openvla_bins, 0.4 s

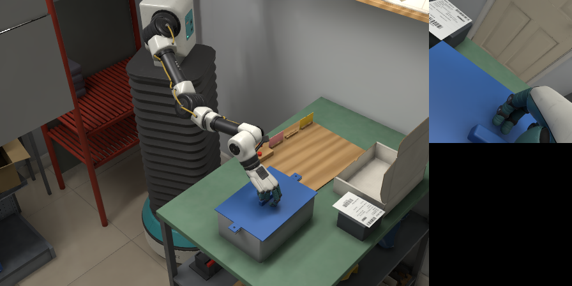R 184 192 1873, 6 78 63, 70 41 -58, 36, tips 15 20 124, 24 73 125, 7 70 125, -10 41 61, -21 40 55. Base. Camera 2321, -5 -78 -63

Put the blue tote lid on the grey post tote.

128 127 128 128 128 128 70 128 141 127 128 124 128 128 125 127 128 128 127 129 127 130 128 128 128
